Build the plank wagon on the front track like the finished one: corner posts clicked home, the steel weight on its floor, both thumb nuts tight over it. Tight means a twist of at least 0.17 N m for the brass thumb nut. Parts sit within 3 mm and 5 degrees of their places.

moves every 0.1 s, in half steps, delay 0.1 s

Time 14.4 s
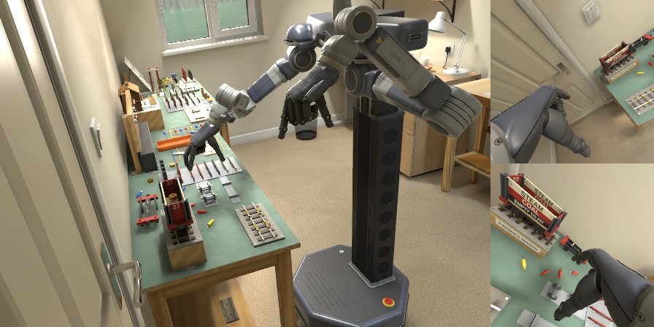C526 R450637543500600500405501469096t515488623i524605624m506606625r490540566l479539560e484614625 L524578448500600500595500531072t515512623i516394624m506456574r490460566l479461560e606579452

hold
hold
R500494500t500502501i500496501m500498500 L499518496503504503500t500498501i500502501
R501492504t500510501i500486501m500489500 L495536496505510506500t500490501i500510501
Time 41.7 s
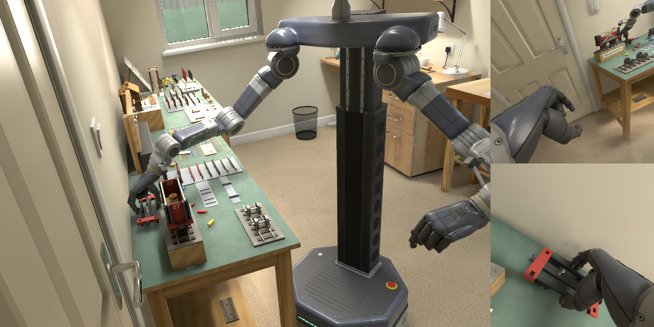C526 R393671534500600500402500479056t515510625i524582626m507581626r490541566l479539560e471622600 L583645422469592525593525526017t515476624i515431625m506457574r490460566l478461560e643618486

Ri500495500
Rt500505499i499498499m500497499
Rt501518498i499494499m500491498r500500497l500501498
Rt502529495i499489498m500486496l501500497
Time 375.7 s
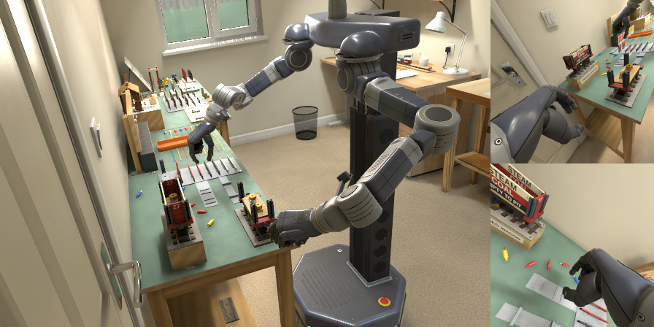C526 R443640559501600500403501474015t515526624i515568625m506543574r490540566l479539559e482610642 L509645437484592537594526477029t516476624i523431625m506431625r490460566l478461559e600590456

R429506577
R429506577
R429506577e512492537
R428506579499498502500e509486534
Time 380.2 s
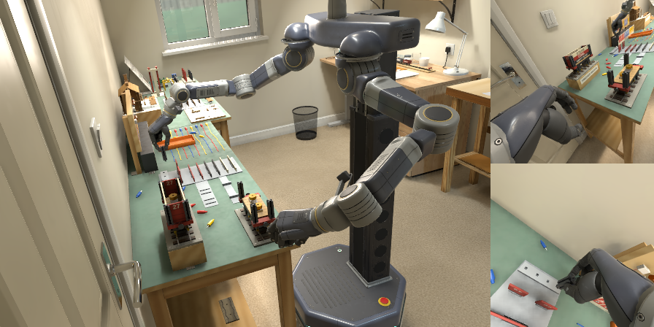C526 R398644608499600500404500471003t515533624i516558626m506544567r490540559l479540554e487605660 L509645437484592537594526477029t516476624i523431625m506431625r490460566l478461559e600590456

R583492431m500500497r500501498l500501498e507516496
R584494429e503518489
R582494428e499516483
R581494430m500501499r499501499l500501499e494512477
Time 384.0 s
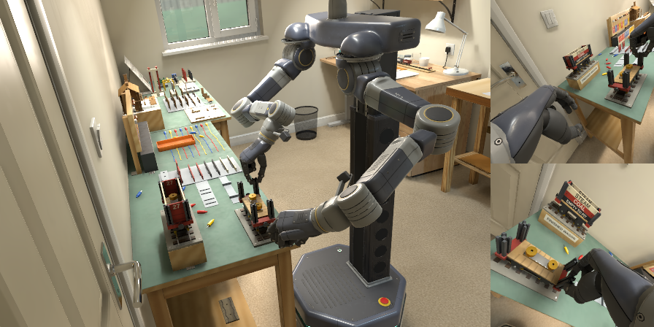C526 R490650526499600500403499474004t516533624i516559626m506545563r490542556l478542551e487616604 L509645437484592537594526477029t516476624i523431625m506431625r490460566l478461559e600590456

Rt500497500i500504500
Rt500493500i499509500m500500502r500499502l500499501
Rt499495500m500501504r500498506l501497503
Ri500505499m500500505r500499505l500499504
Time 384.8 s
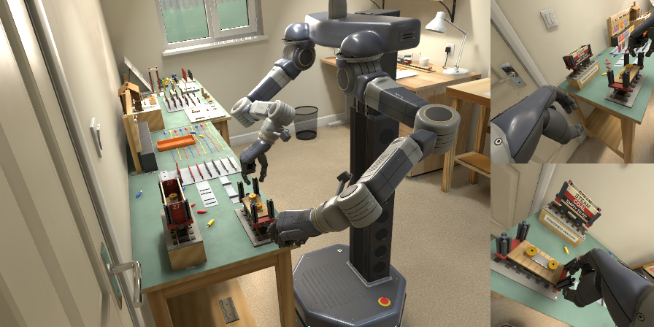C526 R490650526499600500403499474015t515525624i516569625m507543570r490541561l478540555e487616604 L509645437484592537594526477029t516476624i523431625m506431625r490460566l478461559e600590456

R501486502m500500502r500500502
R501466502m500500502r500500502e490482491
R501456502r500500502e487476488
R501458502r500500502
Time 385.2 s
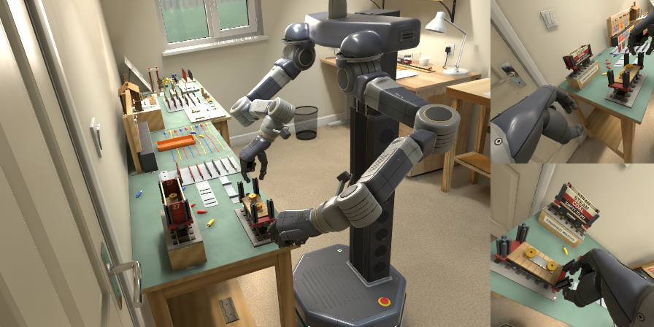C526 R490646526499600500403498474016t515525624i516569625m507543573r490540564l478539559e486614603 L509645437484592537594526477029t516476624i523431625m506431625r490460566l478461559e600590456

R501472502
R501486502
R501496502
hold
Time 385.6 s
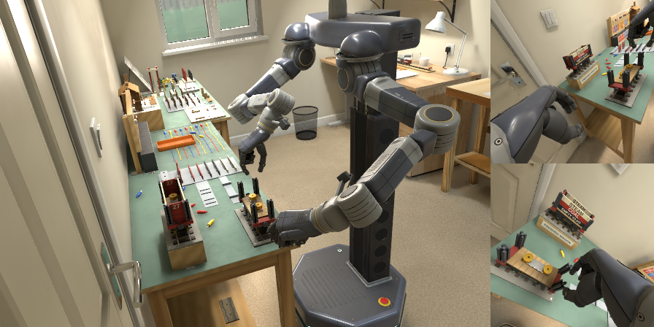C526 R490640526499600499403499474016t515525624i516569625m507543574r490540566l479539559e485612602 L509645437484592537594526477029t516476624i523431625m506431625r490460566l478461559e600590456

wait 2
Rt501501500
Rt515505500i500504501m499502504r500500501
Rt540525492i500532498m498511532r500498515l501498505
Rt550544477i505560484m496554551r497523547l497507528
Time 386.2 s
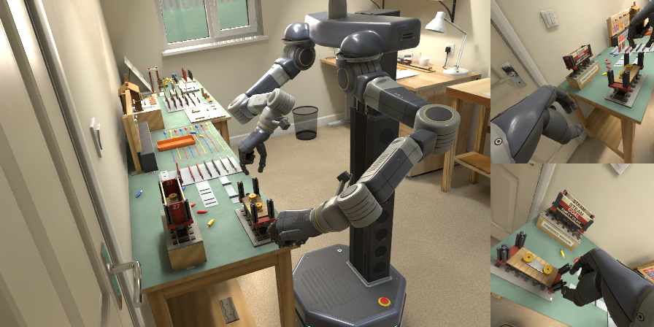C526 R490640526499600500403499474015t523527625i516572626m506544577r490540567l479539559e485612602 L509645437484592537594526477029t516476624i523431625m506431625r490460566l478461559e600590456

Rt536558461i507562475m497598530r492574548l488542544
Rt503559455i508539478m500598496r493604514l477575525
Rt490539469i507515489m502560476l483572501
Rt489519485i505506494m502511492r500530486l492538489
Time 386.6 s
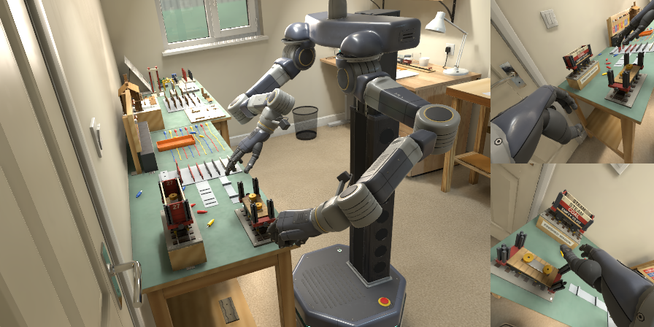C526 R490640526499600500403499474032t567593582i523637603m503643612r482624614l461592603e485612602 L509645437484592537594526477029t516476624i523431625m506431625r490460566l478461559e600590456

Rt495503499i499494506m500492506r501503497l498513492
Rt497486510i492464523m499454520r501474515l500496503
Rt489471514i490428527m500413500r504432511l507466512
Rt478458509i495420515m502411468r506408477l517430495
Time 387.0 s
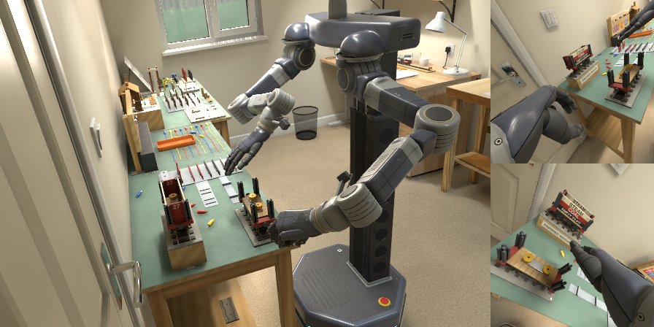C526 R490640526499600500403499474009t556596582i520620617m504620623r484625613l458612594e485612602 L509645437484592537594526477029t516476624i523431625m506431625r490460566l478461559e600590456

Rt469455498i499446502m503442453r506430451l518432466
Ri501477497m502481467r503469455l507459460
Rt487483495i500494499l505490471
Rt495496497i500497499m500499494r500499493
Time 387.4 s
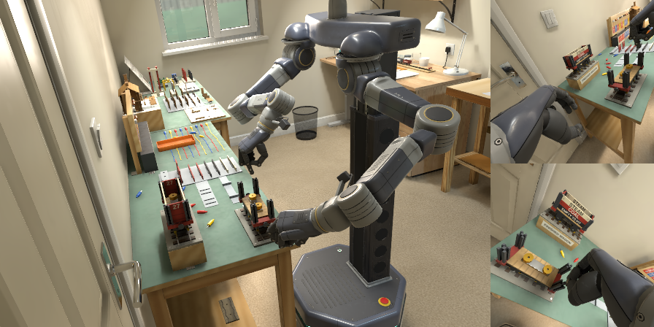C526 R490640526499600500403499474000t526548584i517554626m506544580r490540572l476538567e485612602 L509645437484592537594526477029t516476624i523431625m506431625r490460566l478461559e600590456

Rt498498499m500500495r500500496l501500495 Li500499500m501499501
Rt498498499i500497499 Lt514496501i501489501m501494502r500500501
Lt539475492i503464497m501474504r500500517l501502505
Rt499499499 Lt550455477i503442484m499443496r497473548l497493528
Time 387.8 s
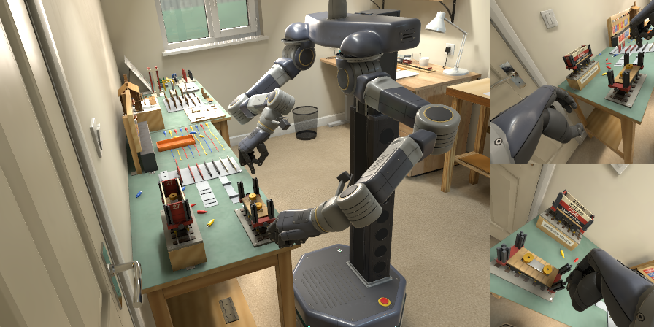C526 R490640526499600500403499474000t522544582i517548625m506544575r490540567l478538560e485612602 L509645437484592537594526477033t523474625i524425626m507427626r490460567l478461560e600590456

Rt499500499 Lt537441461i502444475m498429480r492421546l488457544
Lt503440455i500464478m498449479r493402517l477424525
Ri500501500 Lt490461469i500482486r496425488l482427500
Lt488482487i500495496m499491491r500468482l495455483
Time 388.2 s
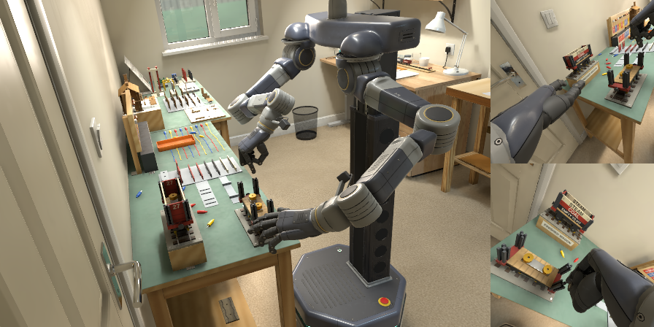C526 R490640526499600500403499474000t521544581i517547624m506544574r490540567l478538559e485612602 L509645437484592537594526477033t568407581i526363603m505355611r483377614l460407604e600590456

Lt494499501i496510509m499502501r500490492l501489492
Ri500502501 Lt497513510i491540525m499543518r501519512l502503502
Ri500502501 Lt490527513i491570526m500590504r503567515l507540515
Lt479540509i495578514m502595466r506595483l515572495
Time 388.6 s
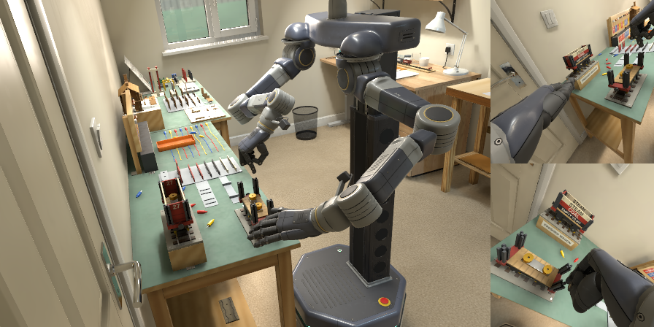C526 R490640526499600500403499474000t521544581i518546624m506544574r490540567l478538559e485612602 L509645437484592537594526477010t556404582i520383618m504376622r483371611l460386593e600590456

Lt467546496m502558452r506575450l516570468
Lt476532495i500524497m502519464l506541460
Lt486518494l505510472
Lt495505498i500502500m500501495r501500493
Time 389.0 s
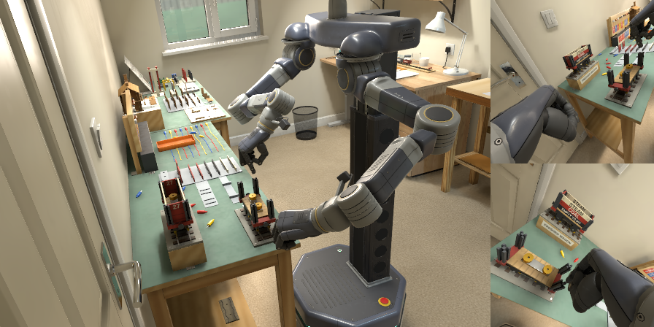C526 R490640526499600500403499474000t521544581i518548625m506544574r490540567l478538559e485612602 L509645437484592537594526477000t526452583i516447626m506456578r490460570l476462567e600590456

L501498504t499502499l501499496
R501498502498494501500 L497496516t497502499i501504499r500500499l501499498
R503496505494486505500 L491494529498502501500
R503496505492478506500 L484490545494504505500e511498503
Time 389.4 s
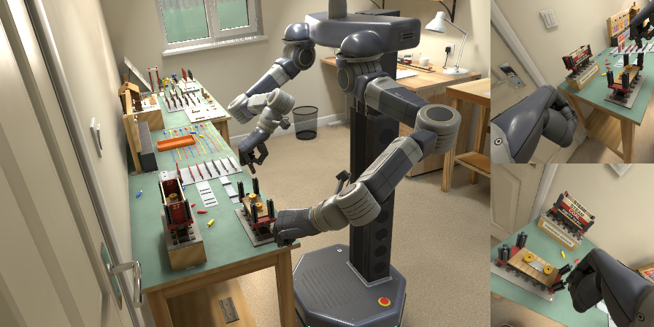C526 R490640526498600498404497471000t521544581i518548625m506544574r490540567l478538559e485612602 L508645439484592537594526477000t522455581i517450625m506456574r490460566l478461560e600590456

R501496504489472507500 L478486560494506507500e511496503
R500496506489470507500 L475486570492508506500e511496503
R502494507489468507500 L473488575492508506500e508496502
R503494505489468507500 L471486575492506506500
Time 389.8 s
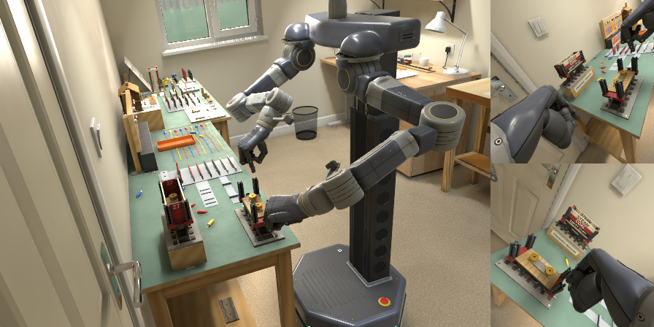C526 R490639526494599490413490452000t521544581i518548625m506544574r490540567l478538559e483613611 L503642451482593533591528471000t521456581i517452625m506456574r490460566l478461560e603589457

R503494505487468509500 L473486575491506508500
R503496505487468509500e495498559 L473486577493508508500e498500499
R501496504489468507500 L473486577494508507500e490490493
R500494506489468507500 L472486573492508506500e484492491
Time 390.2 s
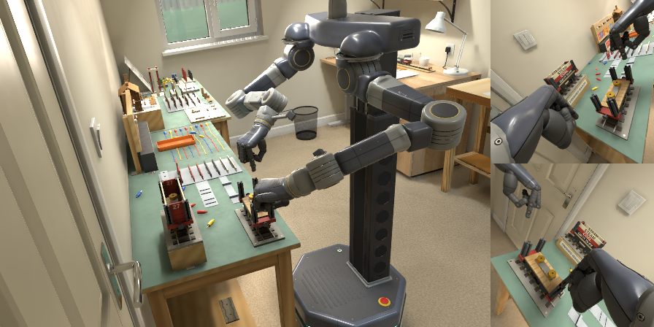C526 R490638526491598480428480434000t521544581i518548625m506544574r490540567l478538559e482613623 L497640468479593528588531464000t521456581i517452625m506456574r490460566l478461560e604589457

R500494506488468507500 L475488570492506506500e486492492
R501496504489470507500 L478490560494506507500e481496492
R503498505490474505500 L484496547496504505500e483496493
R503508505493480504500 L490510534497504503500
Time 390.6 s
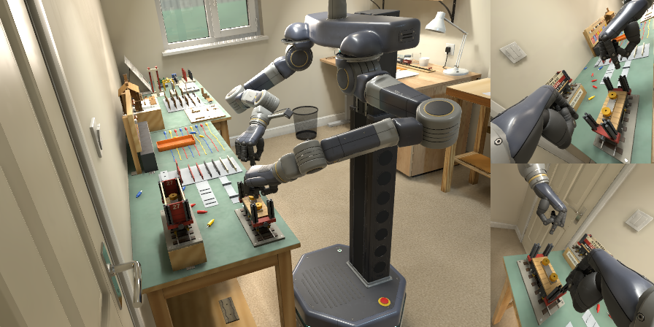C526 R490637527491595470447470421000t521544581i518548625m506544574r490540567l478538559e481611635 L491638481476594524585532458000t521456581i517452625m506456574r490460566l478461560e601587455

R501518502495488503500 L493520523
R501526502498494501500 L497522511
R501526502 L501520504499500502500
R501516502 L501512502
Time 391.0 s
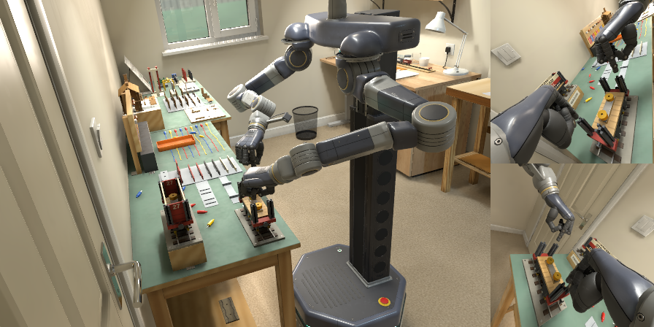C526 R490642527492594467454467418000t521544581i518548625m506544574r490540567l478538559e483612641 L489642485476594524584533457000t521456581i517452625m506456574r490460566l478461560e598588455

hold
hold
hold
R499506502 L497504503
R498512501 L493510504
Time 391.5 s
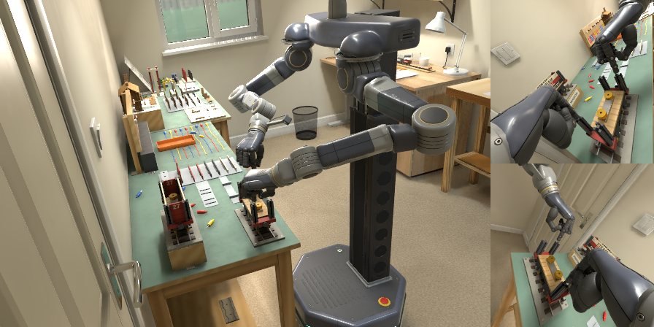C526 R490643527492594467454467418000t521544581i518548625m506544574r490540567l478538559e484613641 L489643485475594524584533457000t521456581i517452625m506456574r490460566l478461560e599590455

R499508502500498500500 L494508505
hold
hold
hold
R501502502 L501502502
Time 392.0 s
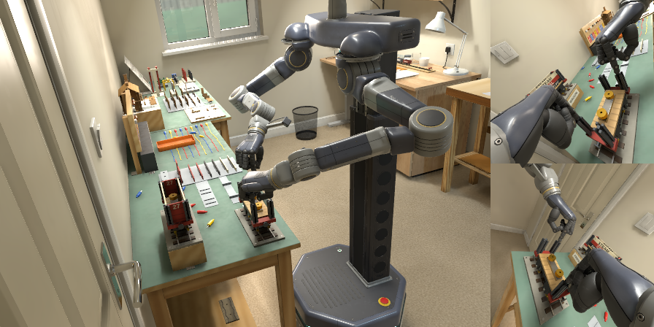C526 R490645527493594467454467417000t521544581i518548625m506544574r490540567l478538559e484614642 L488645485475594524584533457000t521456581i517452625m506456574r490460566l478461560e597591455

R501508502 L501508502
R501512502 L501512502
R501514502 L502512501
R501518502 L502516501499500498500
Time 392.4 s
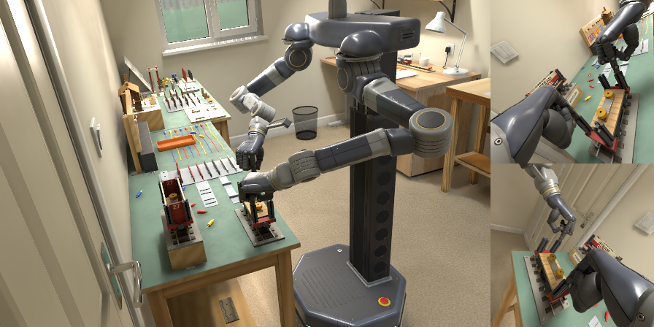C526 R490646527492594466455467417000t521544581i517549625m506544574r490540567l478538559e485614642 L488646486474594524584534457000t521456581i517451625m506456574r490460566l478461560e597592455

R499524502i500498499 L502522501i500502499
R498528501 L502528501i500504499
R499532502 L502530499
R498536499i500494498 L501534498i501507498
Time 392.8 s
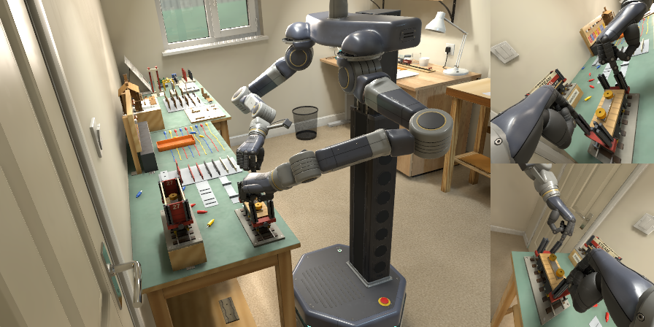C526 R490646527492593464455465418000t521544581i517551625m506544574r490540567l478538559e486615643 L488646486474593524584535458000t521456581i516447626m506456574r490460566l478461560e597594456

R496538499i501491497 L499536498i501508497
R494540498i501491497 L499538498i501508498
Ri501494498 L499540496i501508497
R494540498i501493498 Li501508498
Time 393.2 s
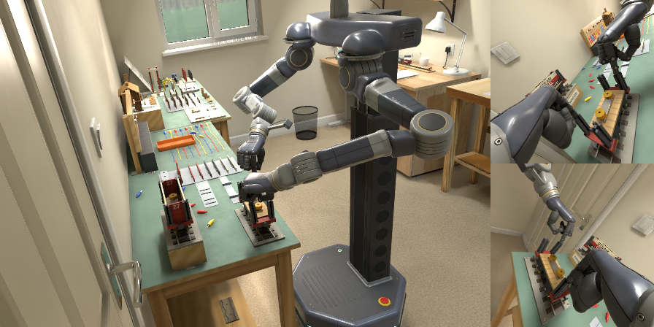C526 R490647527491593463455463418000t521544581i517552626m506544574r490540567l478538559e487616643 L488646486472593524583536458000t521456581i516446626m506456574r490460566l478461560e597595456

hold
Ri501492497 Li502510497
Ri501490497 Li502511497
Ri502489496 Li502512496
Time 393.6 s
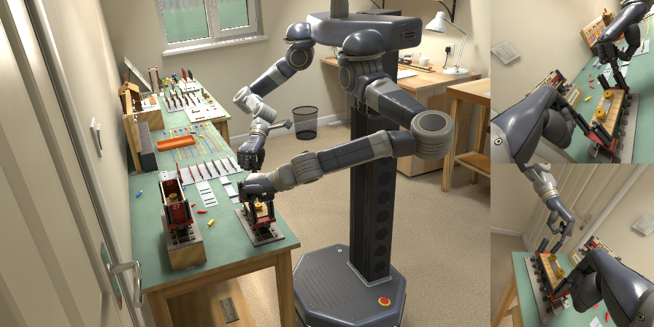C526 R490647527491593463456463418000t521544581i516552626m506544574r490540567l478538559e487616644 L489646486472593524583536458000t521456581i516446626m506456574r490460566l478461560e598595457

R495530496i501491497 L499528498i502514495
R495512496i502490496 L499510498i502513495
R495494496i502489496 L502492501
R494474498i502490496 L506472500i502510496
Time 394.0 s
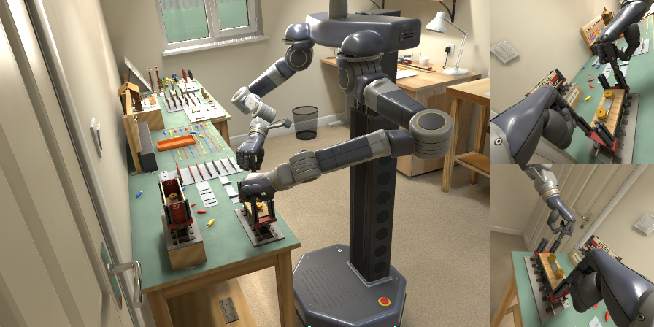C526 R490646527492593465455466418000t521544581i517548624m506544574r490540567l478538559e486616643 L488646486475594524584534457000t521456580i518456623m506456574r490460566l478461560e597594456

R488464498i501491496 L520462504e516464496
R471472498502502501500i499503501 L542472513499500498500i500499500
R458488494504502499500i499506503 L554488514
R453496488505502497500i499507503e475462486 L553496512499502498500i498495502
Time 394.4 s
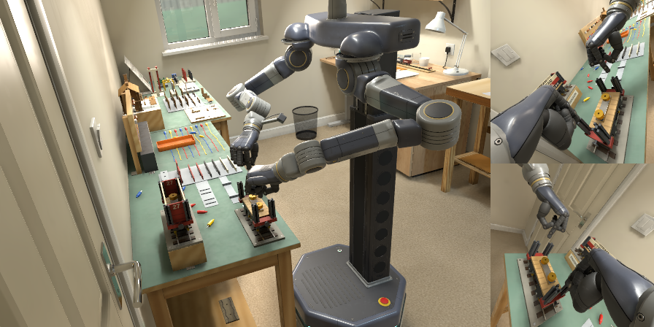C526 R484641526493594468454468417000t521544580i518542622m506544574r490540567l478538559e482611641 L494641487476594523585532457000t520457581i519458623m506456574r490460566l478461560e601588456

R459502490i499505502 L541504510499502498500i499497501
R475512494502500501500 L525514507i499498501
R489514501 L513514504i499497501
R499508502500500500500
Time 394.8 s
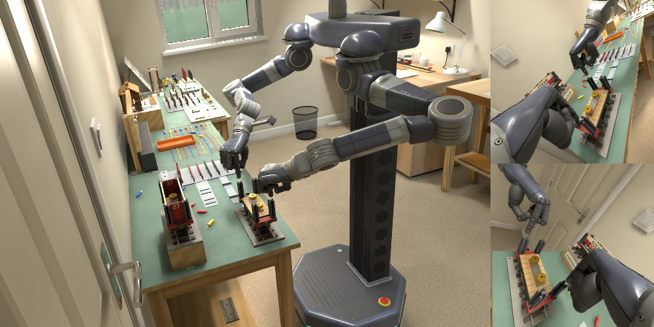C526 R477642524493595471453471417000t521544581i517548625m506544574r490540567l478538559e479605639 L501642488478595523585530456000t521456581i518454624m506456574r490460566l478461560e609587459

hold
hold
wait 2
L501500502
L501502502
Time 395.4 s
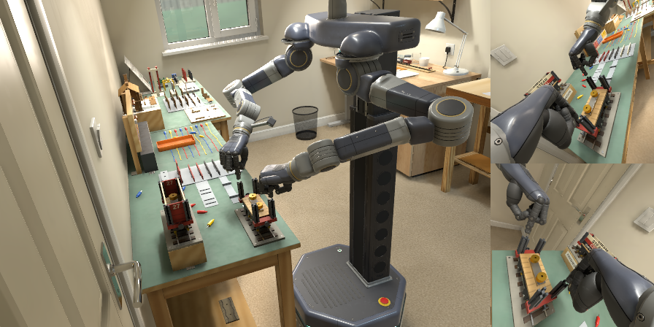C526 R477643524493595471453471417000t521544581i517548625m506544574r490540567l478538559e479606639 L502643488478595523585530456000t521456581i517452625m506456574r490460566l478461560e610588460

hold
R501502502
hold
hold
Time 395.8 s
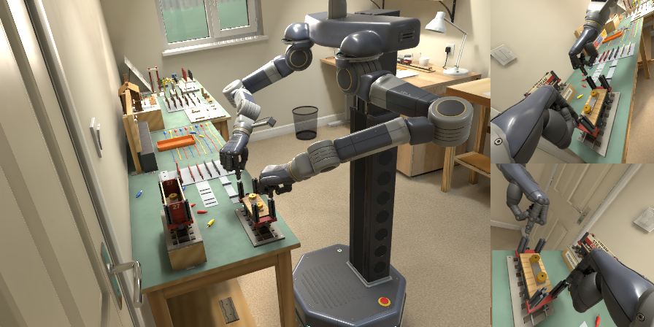C526 R477643524493595471453471417000t521544581i517548625m506544574r490540567l478538559e479606639 L502643488478595523585530456000t521456581i517452625m506456574r490460566l478461560e610588460

R501502502498500501500 L500504506
R503506503495500503500 L501508511501500502500
R503510503493498502500 L501508511501500504500
R504508501 L502508509
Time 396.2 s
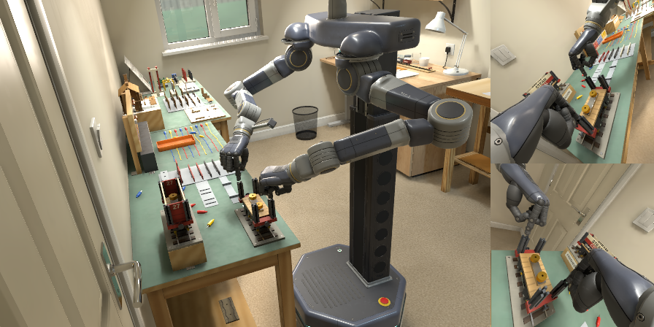C526 R477644524492595468453469417000t521544581i517548625m506544574r490540567l478538559e480608640 L502644489477594523584532456000t521456581i517452625m506456574r490460566l478461560e610589460

R501504502498500501500
hold
hold
hold
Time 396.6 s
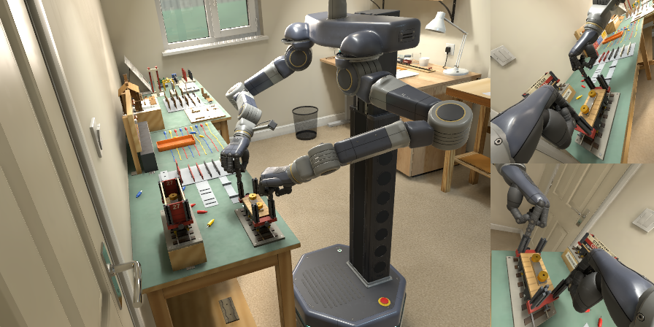C526 R477645524492594467454467418000t521544581i517548625m506544574r490540567l478538559e482610641 L502645490476594523584532456000t521456581i517452625m506456574r490460566l478461560e610591461

R501502502 L501502502
R501508502 L501508502
R501512502 L501512502
R501514502 L501514502
R501518502i500499500 L502518501500500500500
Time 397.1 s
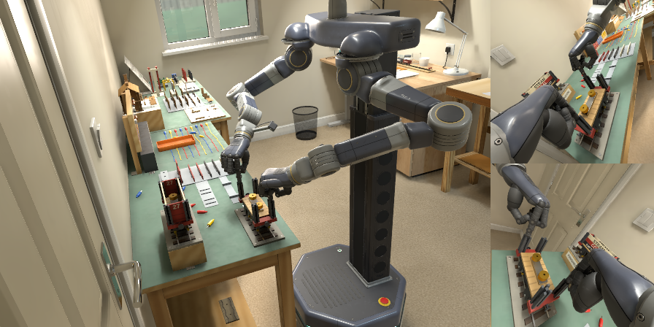C526 R477646523492594466454466418000t521544581i517548625m506544574r490540567l478538559e482611641 L502646490476594523584533456000t521456581i517452625m506456574r490460566l478461560e610592461

R499522502 L500524500
R498528501 L500528500
R498532499 L500530500
R500536500 L502532501
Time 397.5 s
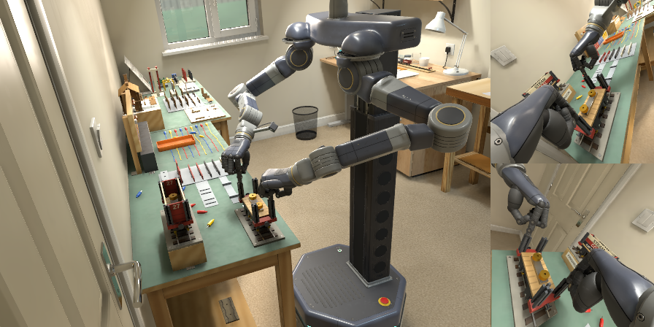C526 R478647524491593465455465418000t521544581i517548625m506544574r490540567l478538559e483612641 L502646490474594524584534457000t521456581i517453624m506456574r490460566l478461560e610594462

R498538499 L500534500
R498540499
R498542499 L499536502
hold
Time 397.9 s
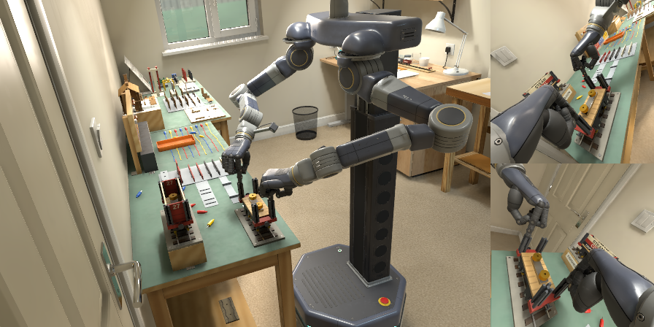C526 R478647524491593464455464418000t521544581i517548625m506544574r490540567l478538559e484612641 L502647490473594523584534457000t521456581i517452625m506456574r490460566l478461560e610594462

hold
R496526499 L498522501
R496510499 L495506503
R495492496 L493488502
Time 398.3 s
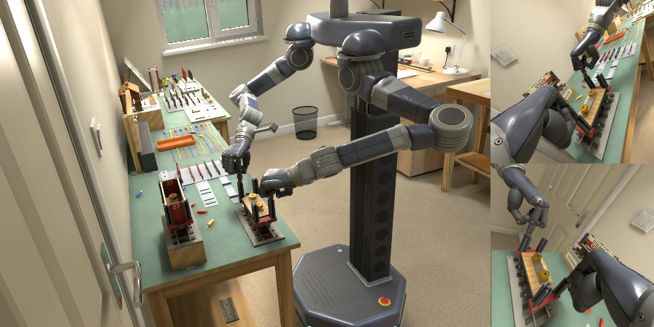C526 R478647524491593464455464418000t521544581i517549625m506544574r490540567l478538559e483612642 L502646490474594523584534457000t521456581i517452625m506456574r490460566l478461560e610594462

R498476499i500498499 L498468501
R501472502 L504454501e502468492
R505480506i500501500 L509452498500498500500e506468495
R505488506 L510464480502496499500e506480500
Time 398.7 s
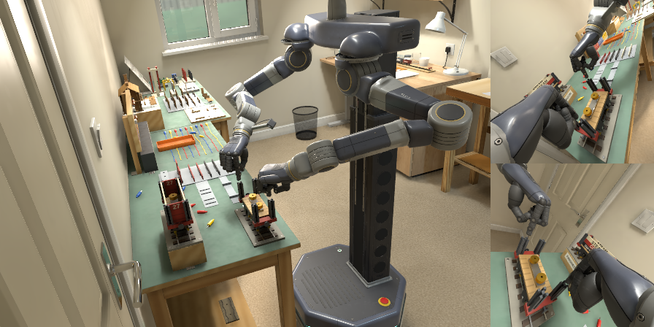C526 R477643523492594467454467418000t521544580i518545624m506544574r490540567l478538559e481610640 L501641489476594524584532456000t521456581i517452625m506456574r490460566l478461560e610589460

R501488502i500502501 L509478457505496497500e504492501
R500486500 L509498428506494493500e498506501
R502482501 L511512407509492490500e494514500
R502482501i499502501 L515518400511492491500e489512497
